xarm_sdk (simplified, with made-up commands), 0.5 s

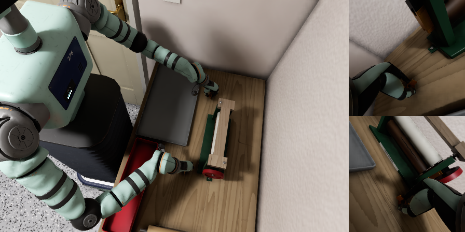R 473 -113 794, 0 0 -100, 97 22 0, 5, tips 13 27 104, 13 51 105, 6 38 53. L 535 282 793, 0 0 -100, -97 -22 0, 5, tips 13 -28 104, 13 -53 105, 6 -38 54. Base. Camera 454 -355 1795, -7 44 -90, 98 19 2
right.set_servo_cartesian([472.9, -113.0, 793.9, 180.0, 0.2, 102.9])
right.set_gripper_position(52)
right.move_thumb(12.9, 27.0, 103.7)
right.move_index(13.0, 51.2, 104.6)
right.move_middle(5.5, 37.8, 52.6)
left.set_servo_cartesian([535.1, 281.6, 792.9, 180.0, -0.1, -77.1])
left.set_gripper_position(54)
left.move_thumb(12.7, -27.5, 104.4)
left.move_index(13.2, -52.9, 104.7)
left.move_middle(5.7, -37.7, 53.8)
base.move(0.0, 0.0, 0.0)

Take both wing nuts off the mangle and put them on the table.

right.set_servo_cartesian([472.5, -113.3, 793.3, 180.0, 0.2, 102.9])
right.set_gripper_position(65)
right.move_thumb(12.8, 25.7, 103.9)
right.move_index(13.0, 52.4, 104.7)
right.move_middle(5.5, 37.3, 53.3)
left.set_servo_cartesian([535.6, 281.4, 793.1, 180.0, -0.1, -77.1])
left.set_gripper_position(72)
left.move_thumb(12.8, -25.9, 104.4)
left.move_index(13.0, -54.3, 104.8)
left.move_middle(5.7, -37.6, 53.2)
base.move(0.1, 0.0, 0.0)
